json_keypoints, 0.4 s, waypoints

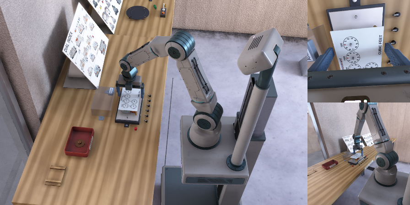R 431 -215 66, -1 0 -100, -100 8 1, 110. Base. Camera 309 1080 1489, 0 -66 -75, -100 -2 2
{"arm": {"points": [431.5, -215.0, 186.2, 495.2, -220.4, 65.8, 366.0, -209.8, 66.7]}, "base": [0.0, 0.0, 0.000]}

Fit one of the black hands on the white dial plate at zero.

{"arm": {"points": [426.3, -216.0, 210.3, 490.2, -223.0, 89.9, 360.7, -210.9, 90.8]}, "base": [0.1, 0.0, -0.001]}
